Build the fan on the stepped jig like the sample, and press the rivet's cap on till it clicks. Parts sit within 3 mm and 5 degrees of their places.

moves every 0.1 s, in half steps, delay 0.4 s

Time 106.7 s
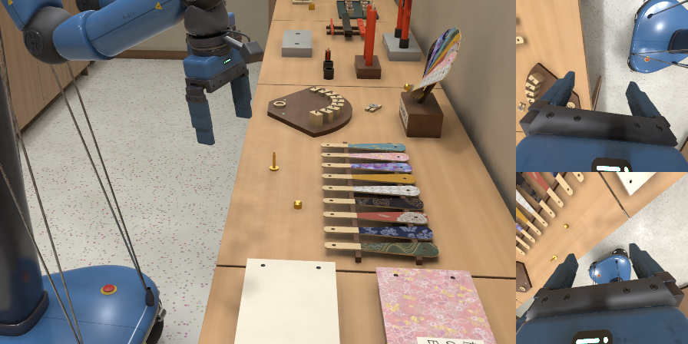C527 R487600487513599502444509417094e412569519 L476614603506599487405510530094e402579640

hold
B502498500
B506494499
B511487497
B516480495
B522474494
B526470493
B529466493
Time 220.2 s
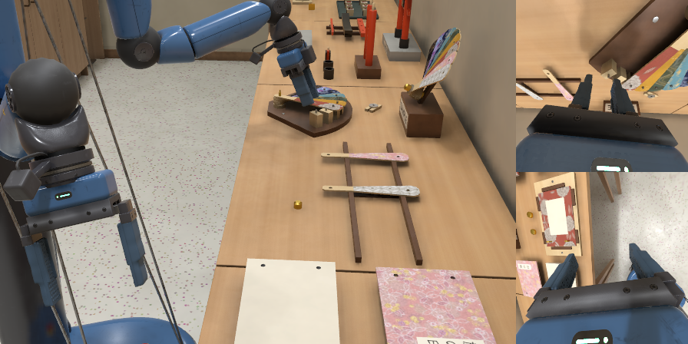C527 R454611395523591464403522494094e402593477 L533632601538592488532500595036e436592583

L530524413500484500500
L527522421498486500500
L519516439498488502500
L512512458
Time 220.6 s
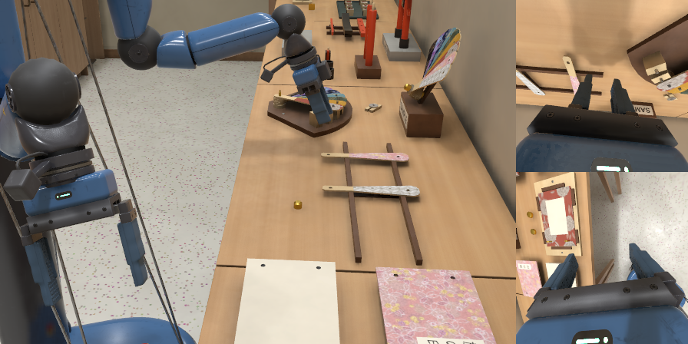C527 R454611395523591464403522494094e402593477 L540635580539592493519500598036e437592581

L507506479500496500500
hold
L500500500
hold
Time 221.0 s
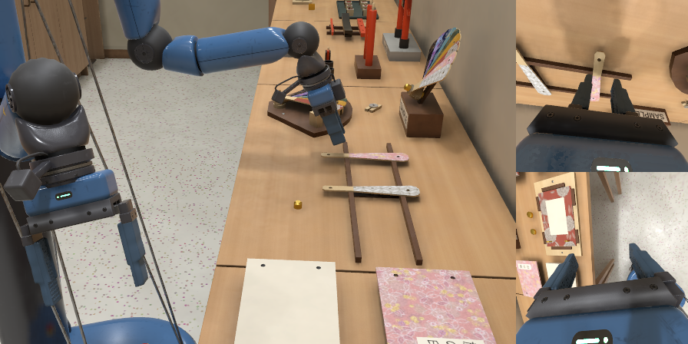C527 R454611395523591464403522494094e402593477 L545639565538592497509500600036e443591578

hold
hold
hold
hold
L506516499
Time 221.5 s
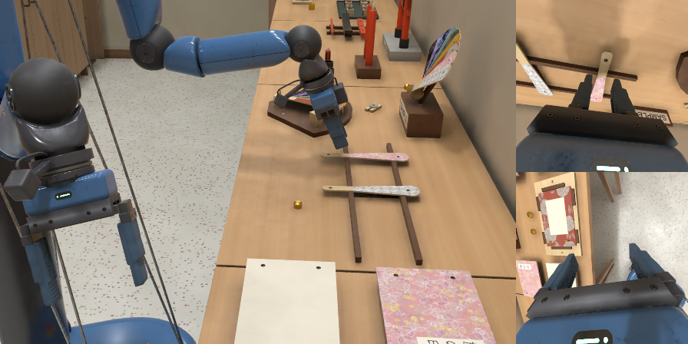C527 R454611396523591464403522494094e402593477 L546640562538592497508500600036e445591578

L510532501498500500500
L510534501
L506528499
L502516500
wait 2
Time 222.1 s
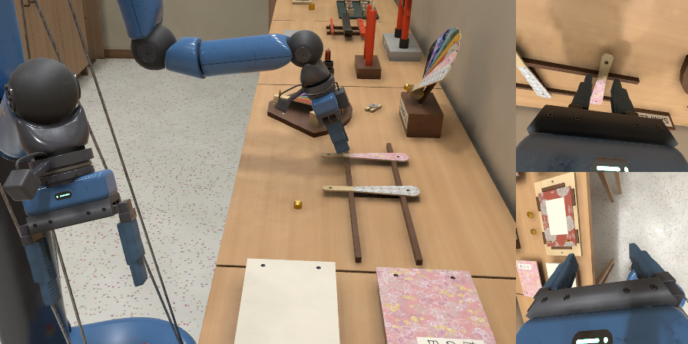C527 R453611395523591464403522494094e402593477 L547643562538592497508500600036e446591578

L498498500500500498464
hold
L500500500
hold
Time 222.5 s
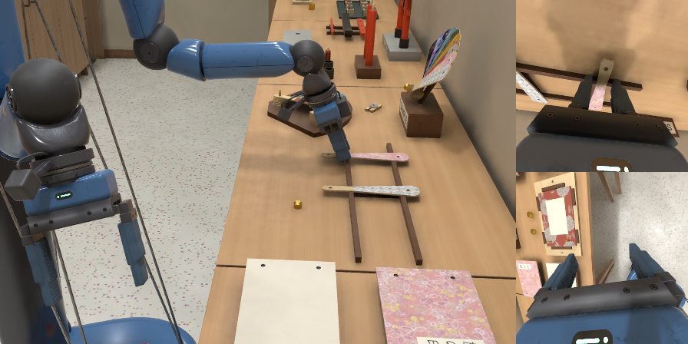C527 R454611395523591464403522494094e402593477 L548648562538592497508500600036e446591578

hold
hold
L500496500
L500480500
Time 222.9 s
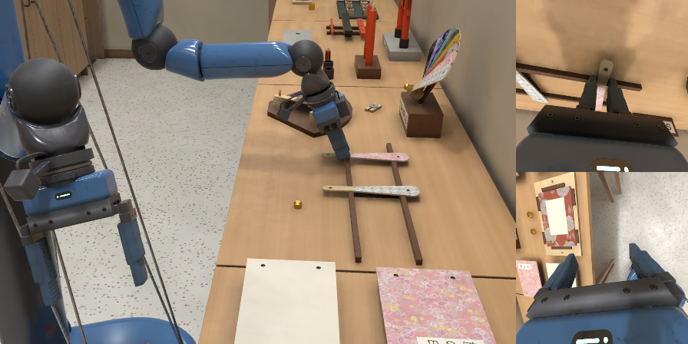C527 R454611395523591464403522494094e402593477 L547648562539592496508501600018e446591578

L500458502
L496432513500504502500
L488418528500508502500
L478436556500516500500
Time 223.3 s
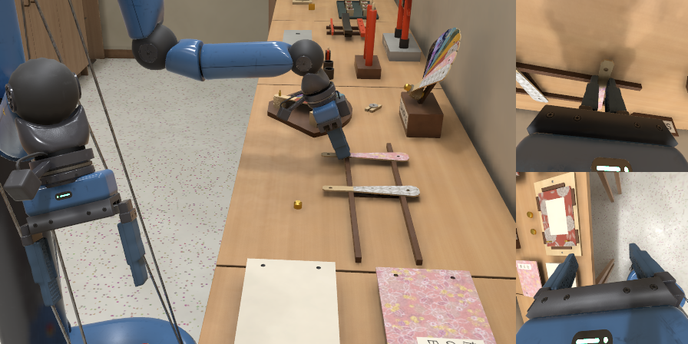C527 R454611395523591464403522494094e402593477 L547647562539592497508501600017e446591578

L468468583500524500500
L462490598500528500500
L462498600500528500500
L464502598502528500500
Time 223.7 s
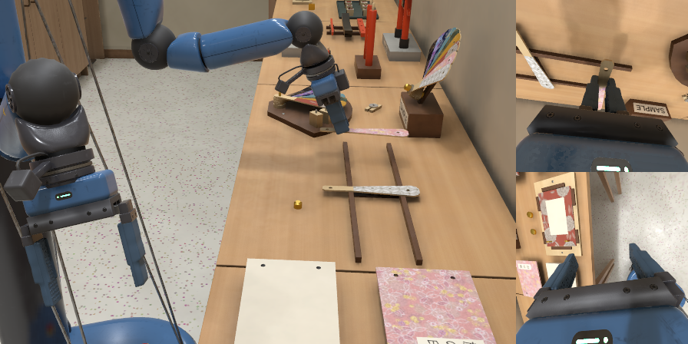C527 R454611395523591464403522494094e402593477 L546632567539592495512501599017e445591578

L463502596502528502500
L461502596502528502500
L462502598502528500500
L462502598500528500500
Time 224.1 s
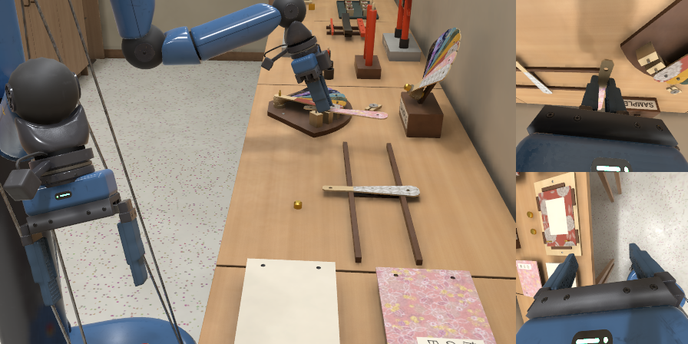C527 R453611396523591464403522494094e402593477 L538630588537592486533501594017e440592582

L464502598500528502500
L465502592502526502500
L469502581502522502500
L478502558502516502500
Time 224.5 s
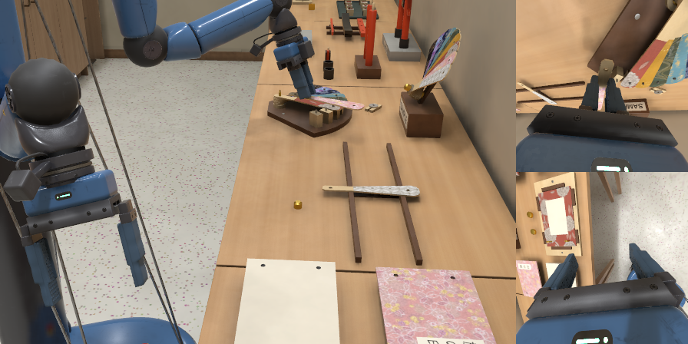C527 R454611395523591465403522494094e402593477 L529630610533592479552500585017e440592585

L487500534500510500500
L494498515
hold
hold
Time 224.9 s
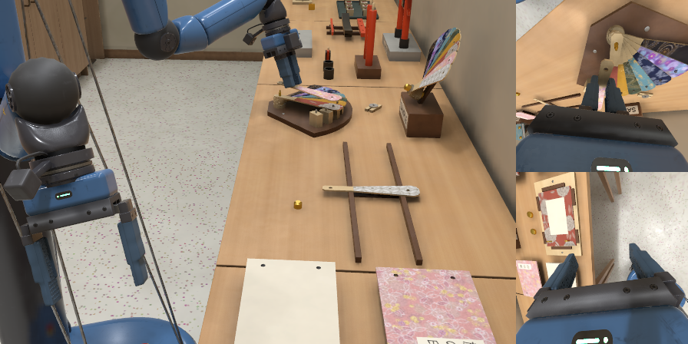C527 R454611396523591464403522494094e402593477 L522631629528592474567501574017e445590593

L500500498
hold
hold
hold
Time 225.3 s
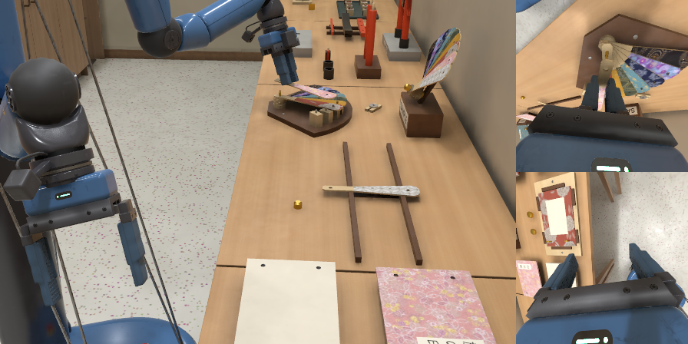C527 R454611396523591464403522494094e402593477 L521630632528592473569501572017e446590595

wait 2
L500512500
L500524500
L498528500
L498526500
L500522502
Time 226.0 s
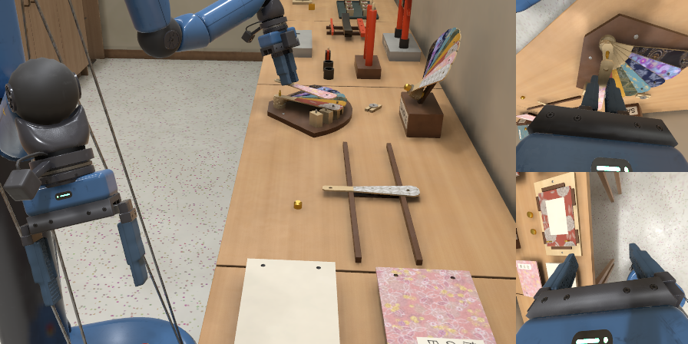C527 R454611396523591464403522494094e402593477 L521631632528592473569501572017e446590595

L500516500
hold
L500502500
hold
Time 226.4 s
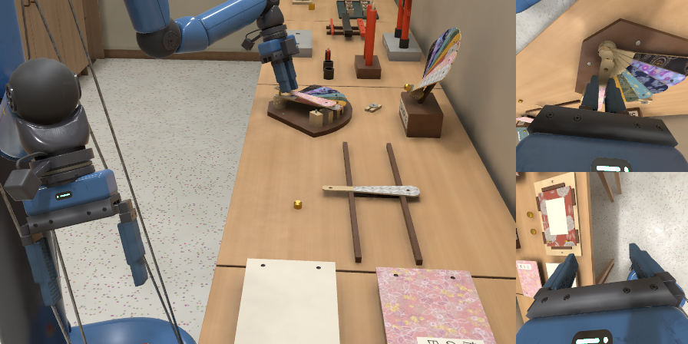C527 R454611396523591464403522494094e402593477 L521635632527592473569501572017e445590595

hold
hold
L500504500
L500508500
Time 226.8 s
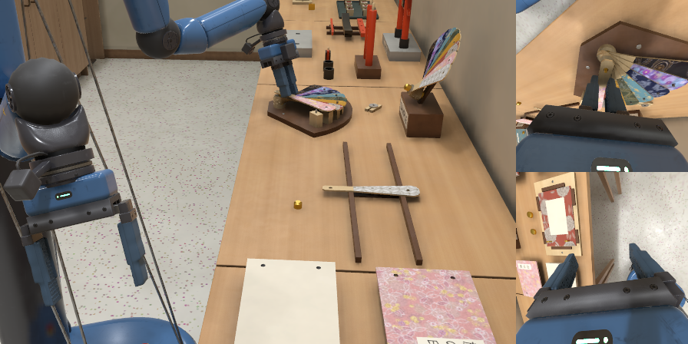C527 R454611395523591464403522494094e402593477 L521638632528592473569501572017e445590595

hold
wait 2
L498500500500500498519
hold
hold
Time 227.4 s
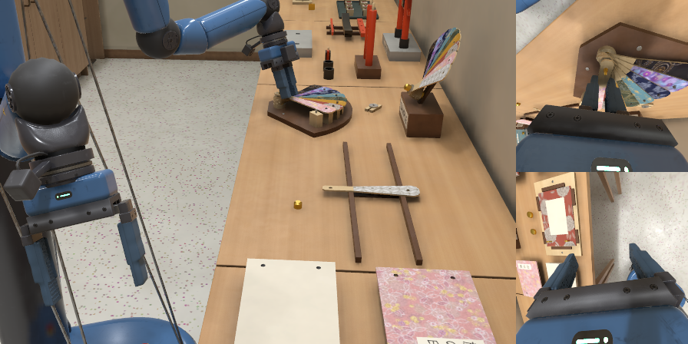C527 R454611396523591464403522494094e402593477 L521640632528592473569501572017e445590595

hold
hold
hold
L500488500
L500472500
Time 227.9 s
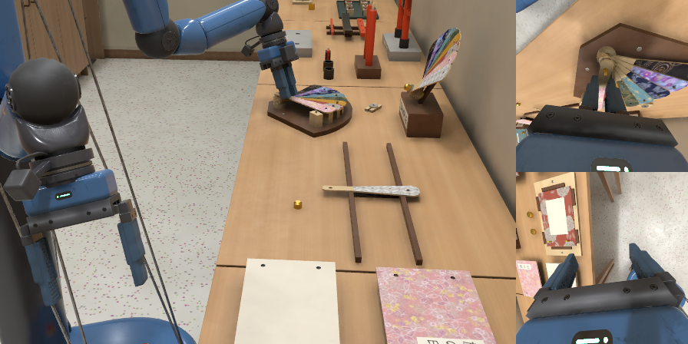C527 R454611395523591464403522494094e402593477 L521640632528592473569500572017e445590595

L503462481500498500500
L511462450500492500500
L517474421498486500500
L521488406500482500500
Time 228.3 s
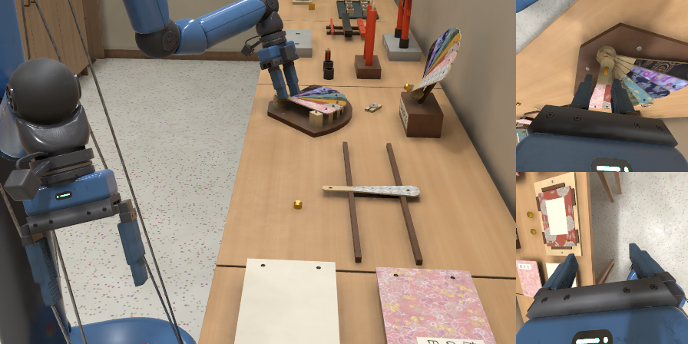C527 R454611396523591464403522494094e402593477 L521639632528592473569500572036e445590595

L520500402500482500500
L520504402500482500500
L520506402498482500500
L520506402498482498500
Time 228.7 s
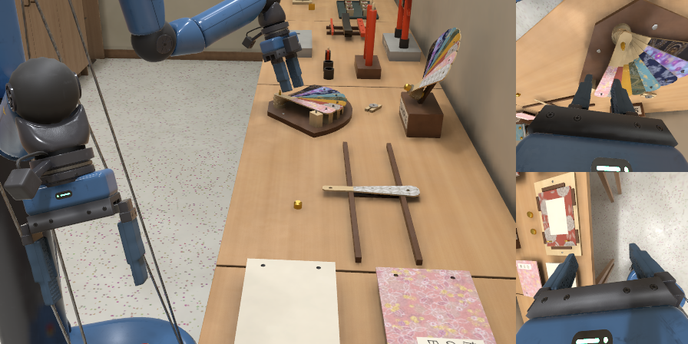C527 R454611396523591464403522494094e402593477 L523631622530592474565500576036e442591590

L520506402500482498500
L520506402500482500500
L520508402498484500500
L520510402498484498500
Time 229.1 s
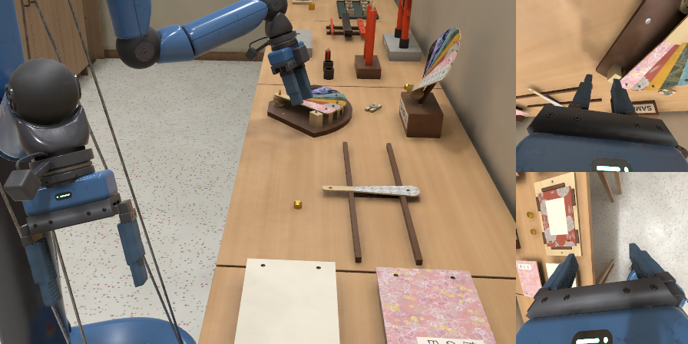C527 R454611395523591464403522494094e402593477 L528632600533592479553500585036e436592583

L522512402500482498500
L520512402500482500500
L520510402498482500500
L521510404498482500500
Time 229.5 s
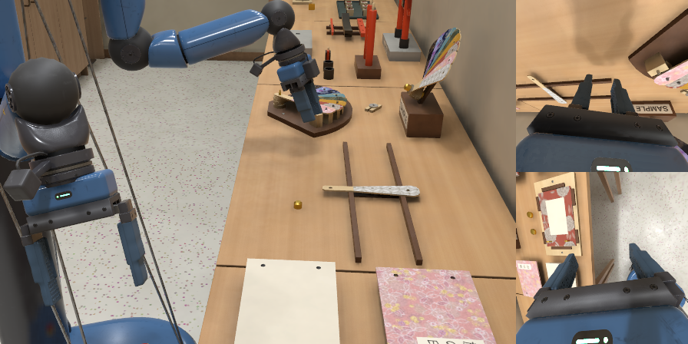C527 R454611395523591464403522494094e402593477 L532633578535592484541500591036e433593581

L520512402500482500500
L520512402500482500500
L519510406498484500500
L518508415498486500500
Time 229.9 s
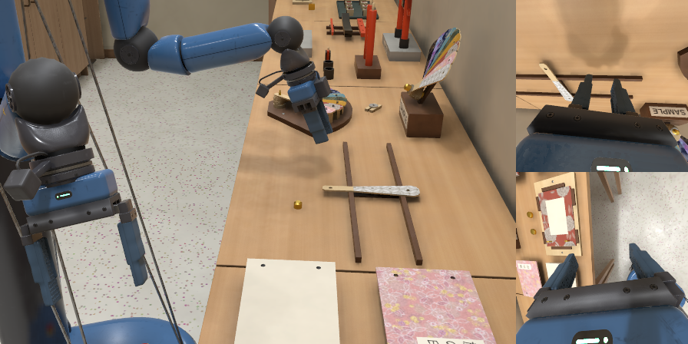C527 R454611396523591464403522494094e402593477 L536636556538592489528500596036e437592579

L513506434500488500500
L508504456500492500500
L505502477
L501500492498498498500
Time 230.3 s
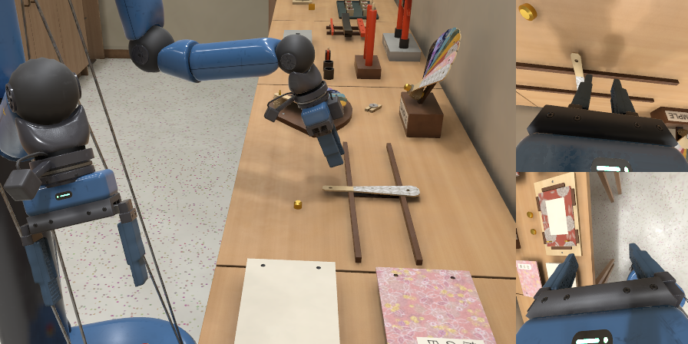C527 R454611395523591464403522494094e402593477 L541639535539592494515500599036e446591572

hold
L498500502500500500500
hold
hold
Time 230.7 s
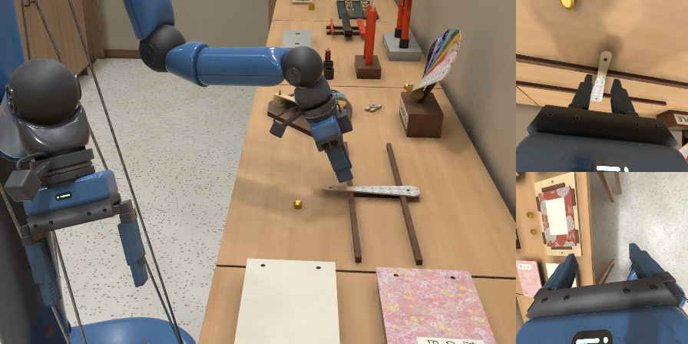C527 R454611395523591464403522494094e402593477 L543640524539592497509500600036e452589567

hold
hold
L506516501
L510532501
L508534501
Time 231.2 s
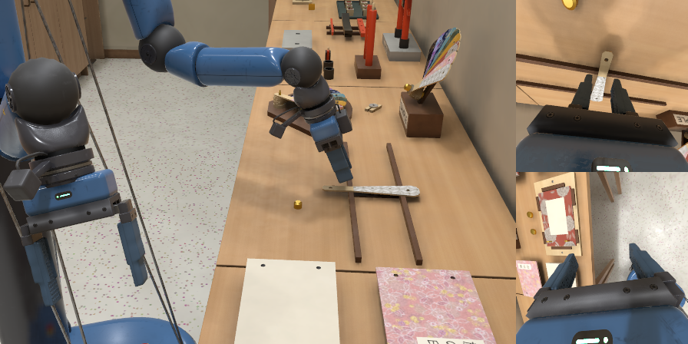C527 R454611395523591464403522494094e402593477 L543640524539592497508500600036e451589567

L504528499
L502514500
L500504500
hold
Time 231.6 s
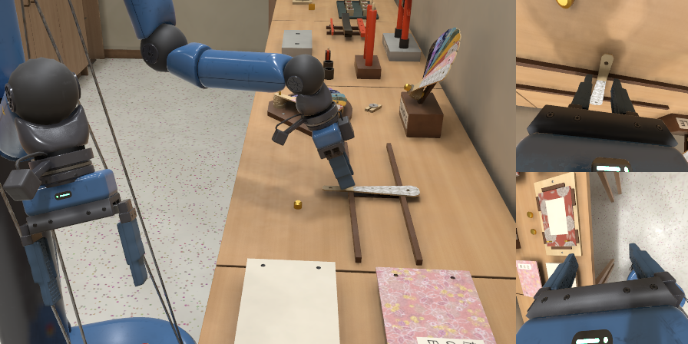C527 R453611396523591464403522494094e402593477 L544645524539592497508500600036e452589567

hold
L500498500500500500464
hold
hold
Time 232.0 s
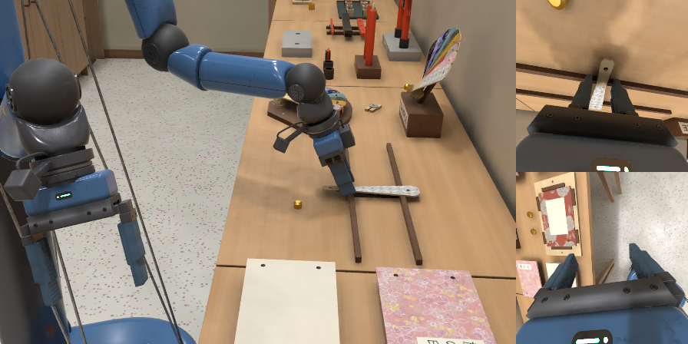C527 R454611395523591464403522494094e402593477 L545648524539592497508500600036e453588567

hold
hold
hold
L500496500
L500480500
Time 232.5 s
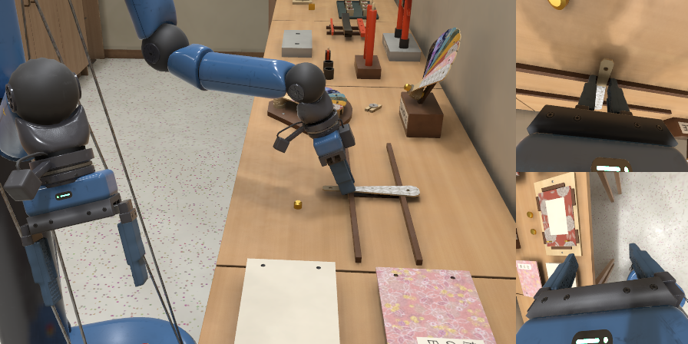C527 R454611395523591464403522494094e402593477 L545648524539592497508500600023e453588567

L498458502
L496432513500502500500
L492418529500506500500
L486438561500514500500
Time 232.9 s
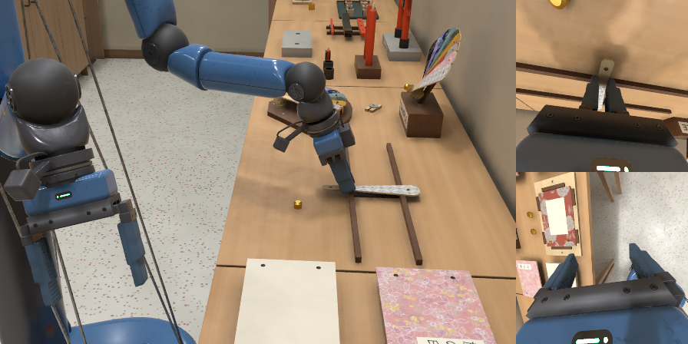C527 R454611395523591464403522494094e402593477 L545647524539592497508500600017e453588567

L480468588500522502500
L476490600500526502500
L477498604500526500500
L477502604502524500500
